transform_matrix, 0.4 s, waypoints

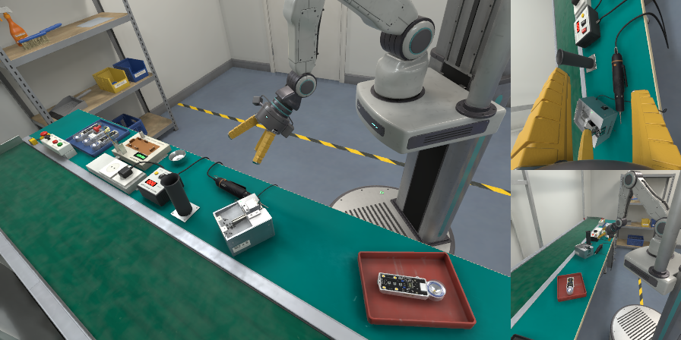R 553 82 929, 75 12 -65, -44 -64 -63, 95. Camera 551 774 1452, -1 -75 -66, -98 15 -16
matrix: 0.495 -0.445 0.747 0.553 -0.759 -0.639 0.123 0.082 0.423 -0.627 -0.654 0.929; gripper: 0.095

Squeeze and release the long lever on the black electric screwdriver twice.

done
